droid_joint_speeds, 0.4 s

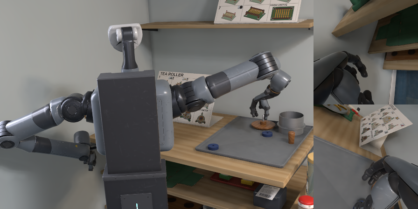R joints 50 116 -73 88 150 -52 -66, 439 -587 927, 0 1 -100, 85 53 0, 48, tips 16 15 123, 27 79 125, 6 80 125, -13 40 67. L joints -5 76 -48 131 -2 -54 85, 401 258 723, 0 0 -100, -100 -9 0, 16, tips 18 -24 107, 26 -69 109, 6 -44 75, -13 -40 67. Torso joints 596. Base. Camera -1278 -102 1530, 96 1 -29, -1 -100 -7

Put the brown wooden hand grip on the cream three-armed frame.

[-0.09, -0.41, -0.12, -1.16, 0.30, -0.79, -0.91, 0.49, 0.000, 0.000, 0.000, 0.000, 0.000, 0.000, 0.000, 0.000, 0.000, 0.000, 0.000, 0.000, 0.00, 0.00, 0.00, 0.00, 0.00, 0.00, 0.00, 0.83, 0.000, 0.000, 0.000, 0.000, 0.000, 0.000, 0.000, 0.000, 0.000, 0.000, 0.000, 0.000, 0.000, 0.000, 0.000, 0.000]
